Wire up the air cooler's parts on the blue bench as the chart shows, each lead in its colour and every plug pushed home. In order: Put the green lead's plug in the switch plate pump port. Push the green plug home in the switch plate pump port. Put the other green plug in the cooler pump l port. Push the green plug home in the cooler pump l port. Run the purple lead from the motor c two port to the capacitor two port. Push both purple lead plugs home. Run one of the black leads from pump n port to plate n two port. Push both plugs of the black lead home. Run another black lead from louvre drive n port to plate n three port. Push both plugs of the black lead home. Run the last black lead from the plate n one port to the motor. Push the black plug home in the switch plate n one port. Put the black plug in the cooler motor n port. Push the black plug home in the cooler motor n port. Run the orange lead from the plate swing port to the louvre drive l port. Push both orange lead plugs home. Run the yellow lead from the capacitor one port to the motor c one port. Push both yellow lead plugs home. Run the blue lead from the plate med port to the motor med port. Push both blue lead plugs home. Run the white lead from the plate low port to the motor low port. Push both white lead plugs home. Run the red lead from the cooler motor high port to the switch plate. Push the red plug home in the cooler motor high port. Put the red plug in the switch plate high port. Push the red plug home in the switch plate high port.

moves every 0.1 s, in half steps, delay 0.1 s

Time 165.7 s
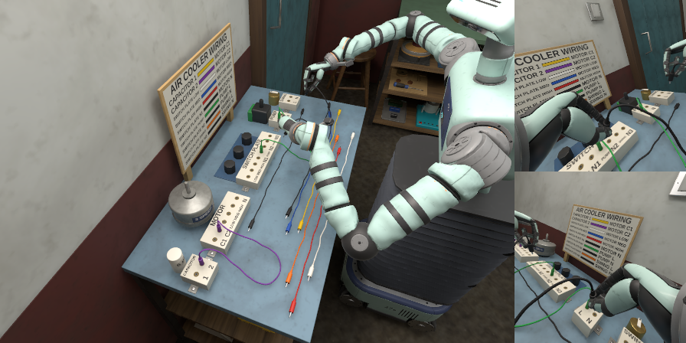C548 R544665505469580449406468507000t513531604i514549606m506538553e648626552 L521665445509580559575533443000t513469604i513450605m506462553e560668343

R441510513480492504500t502511496i501489496 L457512541518508486500
R432510517484496493500t502512496i501488496e434560476 L441510542507504482500
R430516520486498482500t502513495i501486495e425536472 L436516537498502478500
R436526517489500476500t502515495i502485495 L441524530491500475500
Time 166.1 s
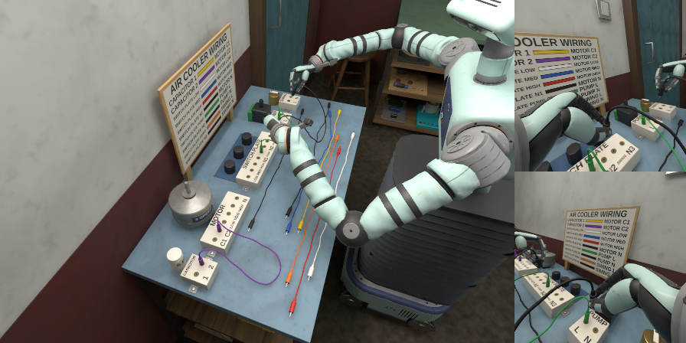C548 R528669509475572435404473507001t513531604i513550606m506538553e634638548 L508669456523572565576528442000t513469604i513450605m506462553e555667355

R455538511491500473500 L457536519488500472500
R473548507491500473500 L474546511488500472500
R484548503491502475500i503484494 L485546507489500476500
R492540502494502481500 L493540503492498481500
